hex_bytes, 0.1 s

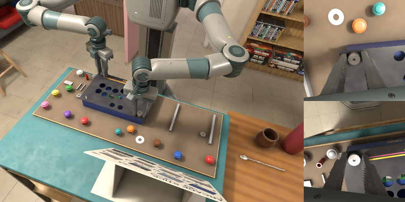R -195 739 780, 0 100 0, 81 0 -59, 31. L 5 739 536, 0 100 0, -96 0 27, 31. Base. Camera 825, 6 77 63, 100 -8 0

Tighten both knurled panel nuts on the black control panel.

7FC7FE7FC80D81255FC2B8008098018037FE55DC22800800800
